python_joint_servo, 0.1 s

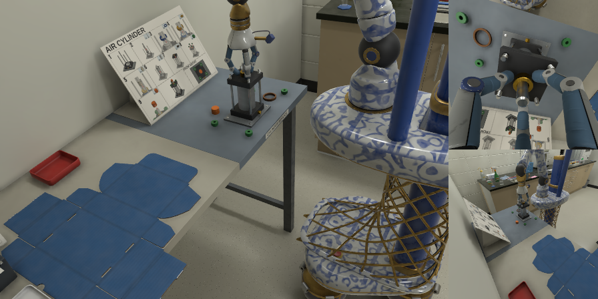R joints 5 15 29 111 -9 57 -47, 434 138 983, -1 -1 -100, 25 97 -1, 33, tips 0 -25 147, 22 11 146, -21 12 146. Torso joints 506. Base. Camera -215 1106 1580, 49 -62 -61, -82 -56 -10
arm.servo_j([0.086, 0.262, 0.508, 1.934, -0.151, 0.996, -0.828])
arm.gripper.move(0.033)
arm.move_thumb(0.000, -0.025, 0.147)
arm.move_index(0.022, 0.011, 0.146)
arm.move_middle(-0.021, 0.012, 0.146)
torso.move(0.506)
base.move(0.000, 0.000, 0.000)

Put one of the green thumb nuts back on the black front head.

arm.servo_j([0.091, 0.243, 0.512, 1.915, -0.139, 1.031, -0.839])
arm.gripper.move(0.034)
arm.move_index(0.022, 0.012, 0.146)
